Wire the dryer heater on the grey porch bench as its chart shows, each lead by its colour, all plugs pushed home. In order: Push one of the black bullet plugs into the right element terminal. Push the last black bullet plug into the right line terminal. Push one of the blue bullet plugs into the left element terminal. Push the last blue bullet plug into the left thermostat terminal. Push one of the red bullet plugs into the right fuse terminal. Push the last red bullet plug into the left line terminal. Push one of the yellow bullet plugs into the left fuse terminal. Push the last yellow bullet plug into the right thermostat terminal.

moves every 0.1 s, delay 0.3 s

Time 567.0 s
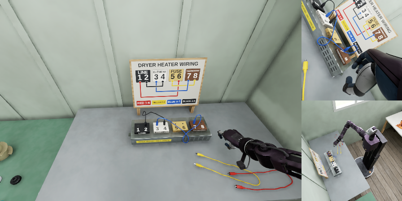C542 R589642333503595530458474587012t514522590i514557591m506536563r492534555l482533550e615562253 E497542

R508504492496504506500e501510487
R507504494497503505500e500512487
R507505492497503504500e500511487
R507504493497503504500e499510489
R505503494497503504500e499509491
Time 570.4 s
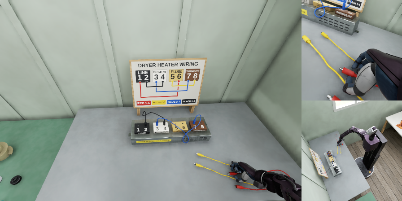C542 R602677312458591500499500600012t514522590i514557591m506536563r492534555l482533550e605594242 E497542

Rt500504500i500495500
Ri501495500
Rt500502500i501495500
Rt500502500i501495500
Rt500499500i500499500
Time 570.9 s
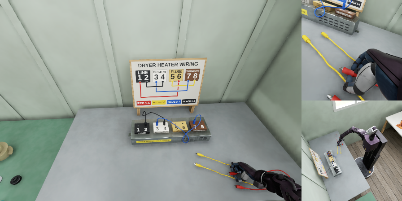C542 R602677312458591500499500600007t515525591i515552592m506536563r492534555l482533550e605594242 E497542

Rt500502498i500497498m500500499
Rt500506497i501494497m500500497r500500498l500501498
Rt500508497i501493496l501500498
Rm500500497r500500497l501500498
Ri501494497m500500497l501500498
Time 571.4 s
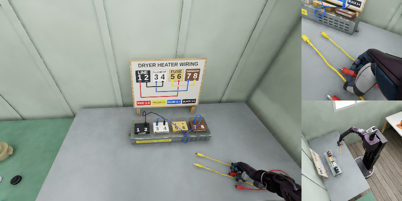C542 R601677312458591499499500600004t515526590i515548591m506536562r492534555l482533550e605594242 E497542

Rr500500498
Ri501493497m500500497r500500498l500500498
Rt501507497r500500498l500500498
hold
R495496504501499499500m500500498r500500498l500501498
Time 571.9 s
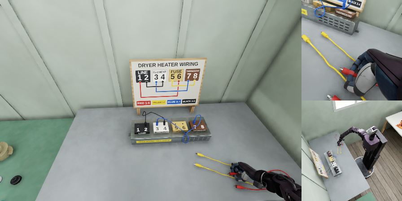C542 R601677312458591500499500600003t514527590i515547591m506537557r492534551l483533546e605594242 E497542

R488488511503497497500
R482482517506495493500
R481480519509492489500m500501498r500501499l500501499
R480480518510490488500
R480480518511489487500
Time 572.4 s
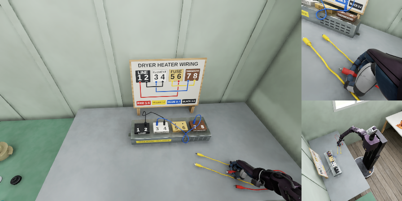C542 R598673315462592502496496600003t515527590i515547592m506537554r492534549l482534544e606592242 E497542

R480480518511489487500
R480481518511489487500r499501499
R480481518511489487500
R480482518512489486500
R479482518511489487500
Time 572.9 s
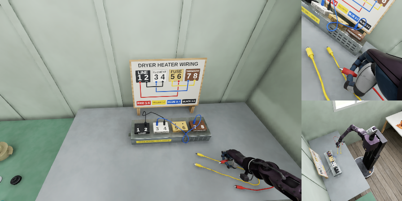C542 R590664324481597514476482595003t515527590i515547592m506538553r492535548l482535543e610585245 E497542

R480483518511490488500
R481484517510491489500
R480486516510490488500
R480485517510489487500
R479485518511489486500
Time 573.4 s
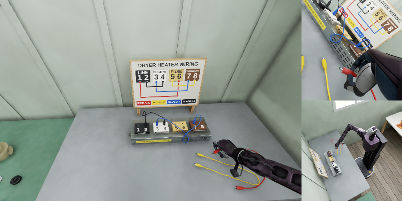C542 R581656333498595531455472585003t515527590i515547592m506538553r491535547l482535543e611577254 E497542

R479485519511489486500
R478486519511489486500
R479487519511489487500
R479488519511490487500e493499517
R479489519511490487500
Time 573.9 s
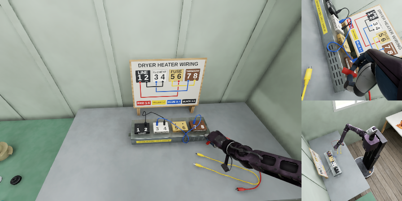C542 R572649343511587548434470569003t515527590i515547592m506538553r491535547l482535543e609574263 E497542

R479488520511489486500
R479489520511489486500
R479490520511489487500
R479492520511489487500
R480493521511489487500
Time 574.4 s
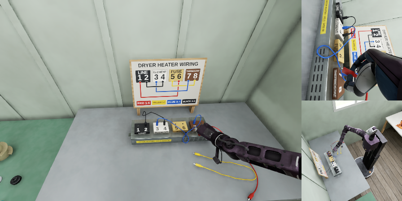C542 R563643353519572567417476550003t515527590i515547592m506538553r491535547l482535543e605575271 E497542

R480495522512490486500
R480498522512490486500
R481502522511490487500
R484510522509491489500e480516515
R487516520507493492500
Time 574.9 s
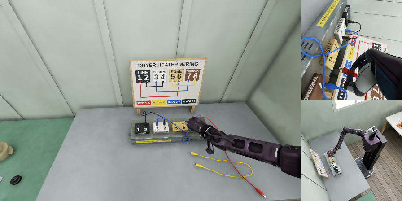C542 R553640364520553583405488530003t515527590i515547592m506538553r491535547l482535543e598579278 E497542

R490517517504496495500
R492514513
R495507507
hold
R500499499
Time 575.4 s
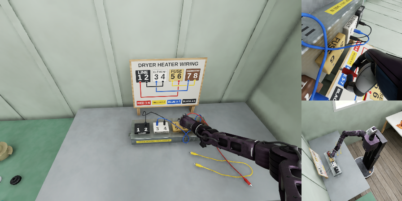C542 R547646374517542589402498519003t515527590i515547592m506538553r491535547l482535543e588586285 E497542

hold
hold
hold
R498501498
R498503498
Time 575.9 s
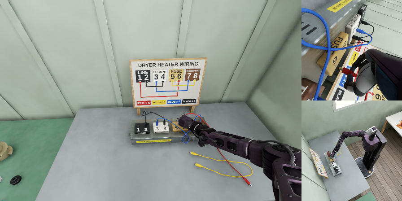C542 R547647375517542589402498520003t515527590i515547592m506538553r491535547l482535543e587587285 E497542

R498505498
R498504499
R499504499
R499504499
hold
hold
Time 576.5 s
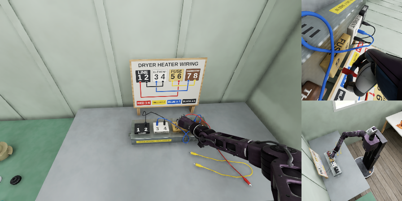C542 R547649375517542589402498520003t515527590i515547592m506538553r491535547l482535543e586588286 E497542

hold
R500502499500500501500t501509496i502491495r500501500
R500503499t501514494i503487492m500500501
R500505499500500502500t502515493i503485491
R500505499500500502500i503485490
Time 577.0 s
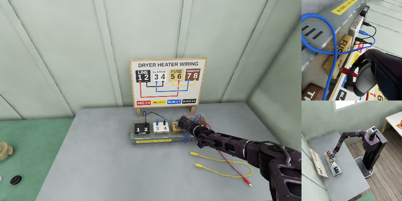C542 R547650375517542589402497519003t515527590i515547592m506538553r491535547l482535543e586588286 E497542

hold
Rm500500499
hold
hold
R500505500t503517491i504483488
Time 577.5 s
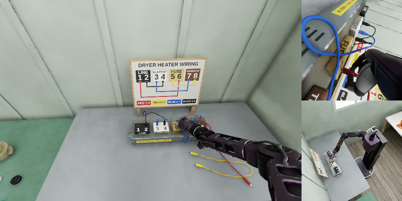C542 R547651375515542589402494519002t514528590i515547592m506538553r491536547l482535543e585588287 E497542

R500507500499500501500
R500509499499500502500
R500510499499500503500t504517491
R501511499500500503500
R501512499
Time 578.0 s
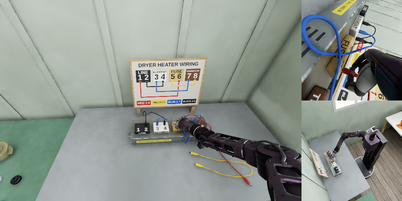C542 R547651375515542589402493520002t513528590i515547592m506538552r491536547l482535543e585588288 E497542

R501509499
R501508498499500500500
Rt506517491
hold
hold
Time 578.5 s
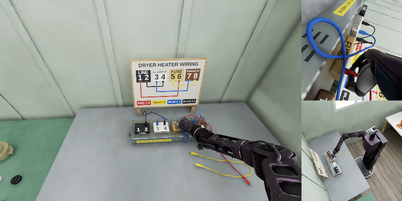C542 R548653376513542590402489519002t512528589i515547592m506538552r491536547l482535543e584589288 E497542

R500505499498500497500
R499502499498500495500
R499501499498500494500
R499500499t505513494i503486492
R499500499499499497500t501505498i501495498
Rt499499500i500501500
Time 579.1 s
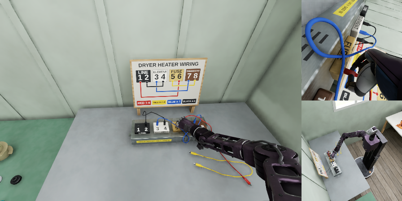C542 R547652375515543589402494520002t513528590i515547592m506538552r491536547l482535543e584589287 E497542

Rt499497500i500503500
Rt499495500i500504499
Rt500492501i499509499m500499504r500498502l500499503
Rt501497500m500500505r500499503
Rt502500500i499504500m500500506r500499505l500498505
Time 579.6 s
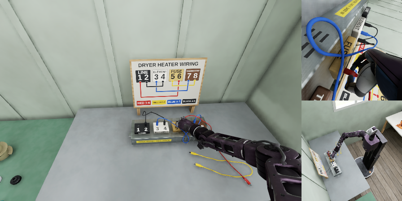C542 R547652375515544589402496519007t512525590i515551592m506538552r491536547l482535543e585588287 E497542

Rm500500505r500499504l500500503
Rm499500504r500500503l500500502
Rm499500503r500500502l501500501
Rm500500502r500500502
Rl500500501
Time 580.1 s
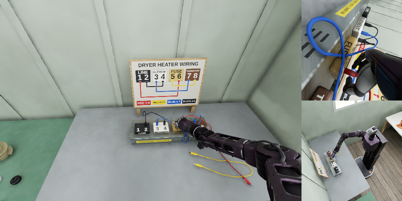C542 R547652375515544589402496519013t514522590i514557591m505537560r491534553l481534548e584588287 E497542

Rl500500501
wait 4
R498492493501501500500
R497483487
R497472481
R495465478
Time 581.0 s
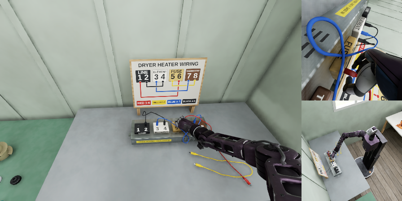C542 R547652374516543589402496519012t514522590i514557591m505537562r491534555l482533550e585588286 E497542

R494460473
R494461468e527465489
R497471459e526470483
R499483453e523480478
R501493452
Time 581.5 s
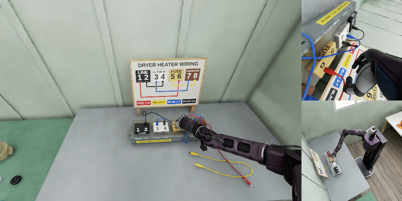C542 R545636363516543589402496520012t514522590i514557591m505537562r491534555l482533550e598579279 E497542

R502499456
R501502463
R500502471
R499501483
R499500493
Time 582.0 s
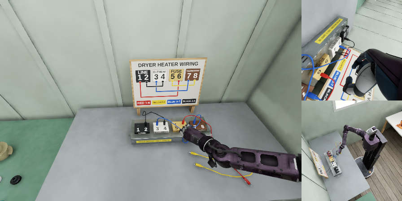C542 R546632341516543589402496520012t514522590i514557591m505537562r491534555l482533550e607573268 E497542

hold
hold
hold
hold
R499500500
R499501500
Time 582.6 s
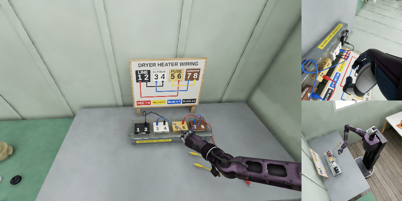C542 R546632337516543589402496520012t514522590i514557591m505537562r491534555l482533550e608573266 E497542

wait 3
B500498500
B500491500
B500481500
B500470500
B500461500
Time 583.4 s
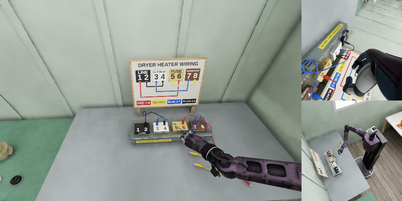C542 R547632337516543589402496520012t514522590i514557591m505537562r491534555l482533550e609573266 E497542

B500452500
B500447500
B500444500
B500442500
B500442500
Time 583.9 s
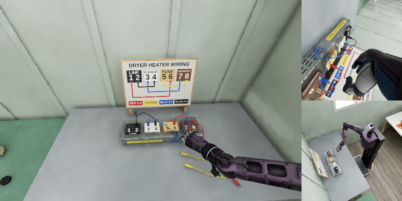C542 R547632337516543589402496520012t514522590i514557591m505537562r491534555l482533550e611573266 E497542

B500445500
B500450500
B500457500
B500464500
B500473500
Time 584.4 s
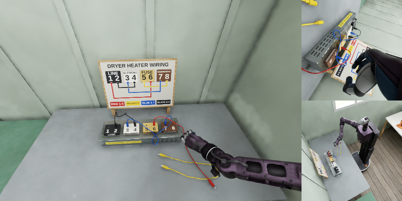C542 R546632337516543589402496520012t514522590i514557591m505537562r491534555l482533550e610573266 E497542

B500483500
hold
hold
hold
hold
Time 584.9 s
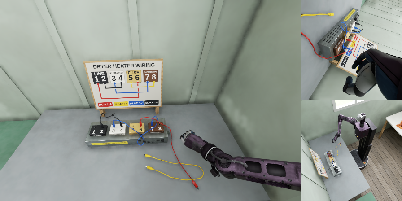C542 R546632337516543589402496520012t514522590i514557591m505537562r491534555l482533550e607573266 E497542

hold
hold
hold
hold
hold
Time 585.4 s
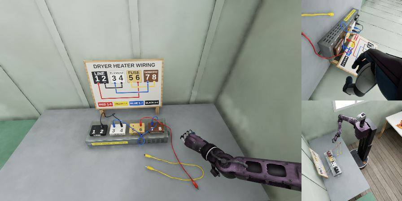C542 R546632337516543589402496520012t514522590i514557591m505537562r491534555l482533550e608573266 E497542

E490509
E470527
E453544
E451545
hold
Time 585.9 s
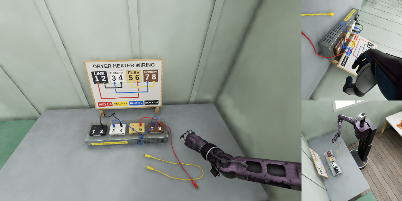C543 R545632338515543589402496518012t514522590i514557591m505537562r491534555l482533550e607573268 E496543

hold
hold
hold
hold
hold
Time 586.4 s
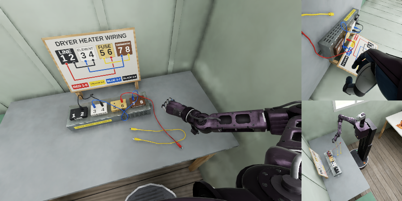C553 R523628347498543590400496500012t514522590i514557591m505537562r491534555l482533550e598569290 E485553

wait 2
R500500501500501499500
R501501503500502498500
R502503506500503497500
R504505508499505496500
R506507511499506494500
R508508513499508491500
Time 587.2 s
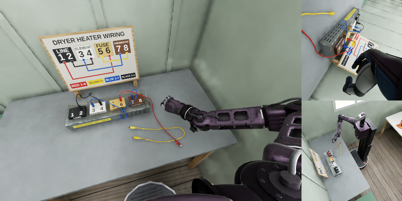C553 R524629348500543590400498501012t514522590i514557591m505537562r491534555l482533550e597569291 E485553

R510510514498508489500
R512512514496509487500
R514513514494509484500e490500511
R515515512492509482500e489500512
R516516509490509480500e487499514
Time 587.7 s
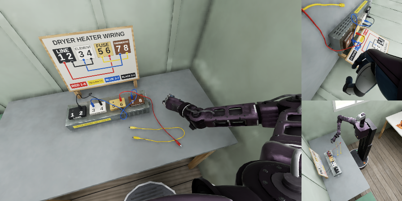C553 R528633354516544588401511512012t514522590i514557591m505537562r491534555l482533550e594569295 E485553

R517517506488508478500e485498516
R517516502485506476500e484497516
R516515497481504476500e483494517
R514513492478502476500e482493517
R511510487474499476500e481493517
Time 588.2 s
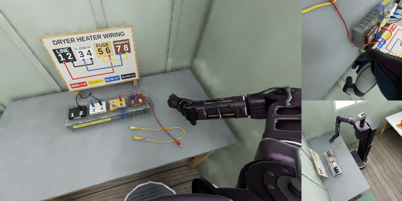C553 R537641359543547577413545521012t514522590i514557591m505537562r491534555l482533550e587569302 E485553

R508506483471496478500
R505502478469495481500
R503499475468495486500
R502498470466497491500e486489511
R500496467466500497500e489489509
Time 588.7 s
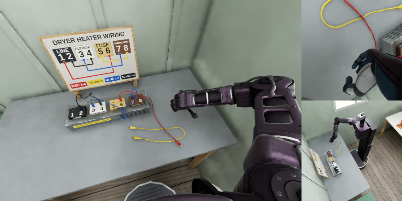C553 R544646353562553558439579494012t514522590i514557591m505537562r491534555l482533550e578565309 E485553

R497495464467502502500e493490506
R493494464468503506500e495493504
R490492465470503509500e495494504
R486490470473504512500e498494502
R483488474476504513500e499495501
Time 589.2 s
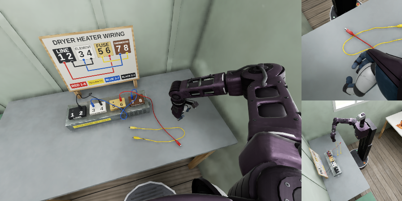C553 R545646337565571526446568449012t514522590i514557591m505537562r491534555l482533550e573560313 E485553

R481486478479504514500e496495503
R481485482482504514500e498495502
R482485486484504514500e499496501
R483486490487504513500e500497500
R485488492490504511500e497497502
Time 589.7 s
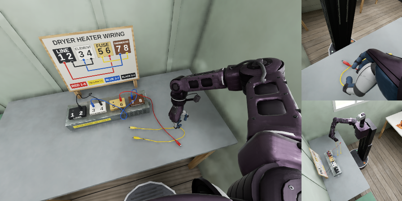C553 R537641323549586490434530431012t514522590i514557591m505537562r491534555l482533550e572557315 E485553

R488490494493503509500e499498501
R490492496495502507500e499499501
R494495498497501504500
R497497499498501502500
hold
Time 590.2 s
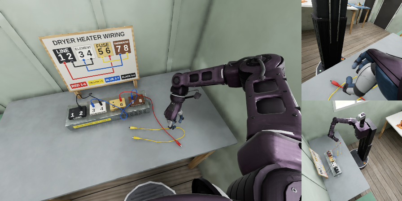C553 R530635318531591471427504432012t514522590i514557591m505537562r491534555l482533550e571556315 E485553

hold
R499500498
hold
R499503499
R499515499
R499528498
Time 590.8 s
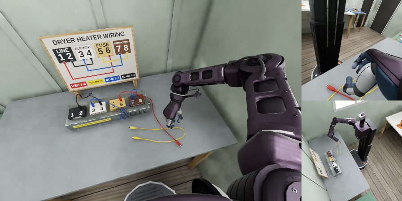C553 R528634318528591468426500433012t514522590i514557591m505537562r491534555l482533550e571556315 E485553

R500540498
R500544499e483527501
R499541499
R499535499
R499529498
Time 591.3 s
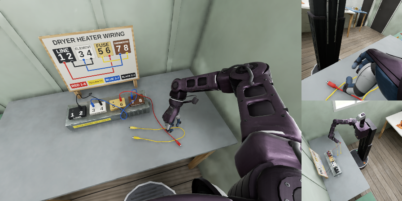C553 R529648318528590468426499433012t514522590i514557591m505537562r491534555l482533550e566565315 E485553

R500522498
R499512499
hold
hold
R500499499
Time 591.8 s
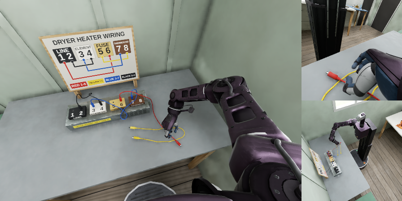C553 R529661317528590468426499433012t514522590i514557591m505537562r491534555l482533550e560575314 E485553

hold
hold
hold
R500499499
hold
hold
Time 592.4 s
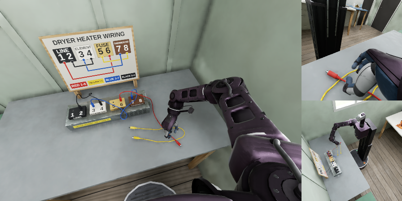C553 R529661318528591468426500433012t514522590i514557591m505537562r491534555l482533550e560575314 E485553

R499499499
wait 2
R504505494
R511513487501502499500
R515520482
R514521482500503500500
R510519487500502500500
R505516493
R501511497
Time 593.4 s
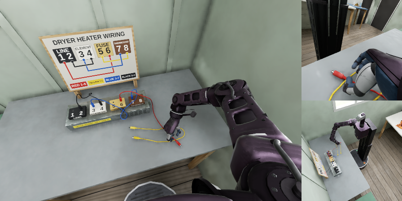C553 R533667313528591469425501434012t514522590i514557591m505537562r491534555l482533550e564578312 E485553

R499505499
hold
Rt500501500i500499500
Rt501505500i501495500
hold
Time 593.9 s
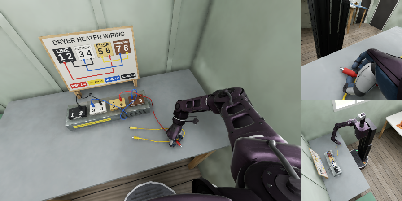C553 R535672311528591468424501435012t514522590i514557591m505537562r491534555l482533550e564582310 E485553

Rt500503500i500495500
Ri500495500
Rt500501500i501495500
Rt500502500i501495500
Rt500499499i500499499
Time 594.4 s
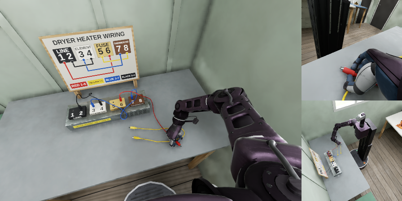C553 R535672311528591468424501435005t515527590i515552591m505537562r491534555l482533550e564582310 E485553

Rt500502498i500498498m500500499r500500499
Rt501505497i501495497m500500497r500500497l501500498
Rt501506498
Rt501507498i501494498m500500497
Rm500500497r500500498l500500498
